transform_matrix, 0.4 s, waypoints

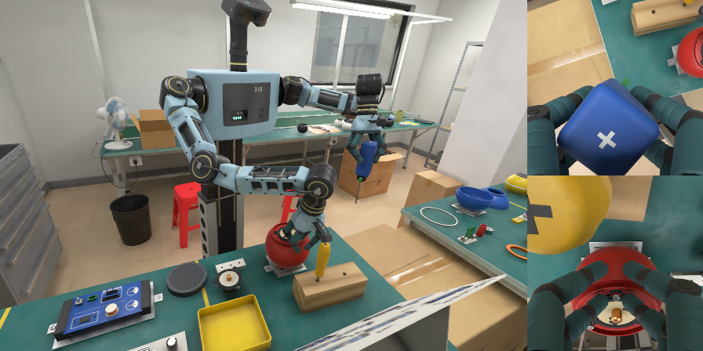R 513 -69 140, -21 4 -98, -22 -98 0, 13, tips 19 -14 131, 19 15 131, -19 15 131, -19 -15 131. L 489 201 331, 26 -12 -96, -50 -86 -3, 30, tips 19 21 129, 19 -24 130, -19 -15 129, -19 12 127. Base. Camera 897 -499 614, -72 54 -43, 58 81 4
right matrix: 0.954 -0.218 -0.207 0.513 -0.213 -0.976 0.044 -0.069 -0.212 0.002 -0.977 0.140; gripper: 0.013; thumb: 0.019 -0.014 0.131; index: 0.019 0.015 0.131; middle: -0.019 0.015 0.131; ring: -0.019 -0.015 0.131
left matrix: 0.826 -0.503 0.256 0.489 -0.490 -0.864 -0.116 0.201 0.280 -0.030 -0.960 0.331; gripper: 0.030; thumb: 0.019 0.021 0.129; index: 0.019 -0.024 0.130; middle: -0.019 -0.015 0.129; ring: -0.019 0.012 0.127
base: 0.000 0.000 0.000

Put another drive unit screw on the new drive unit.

right matrix: 0.954 -0.219 -0.206 0.512 -0.214 -0.976 0.045 -0.070 -0.211 0.001 -0.978 0.131; thumb: 0.019 -0.015 0.132; middle: -0.019 0.014 0.131
left matrix: 0.825 -0.503 0.257 0.488 -0.490 -0.864 -0.116 0.200 0.280 -0.031 -0.959 0.333; gripper: 0.015; thumb: 0.018 -0.001 0.120; index: 0.019 0.012 0.112; middle: -0.019 0.011 0.113; ring: -0.019 -0.011 0.113
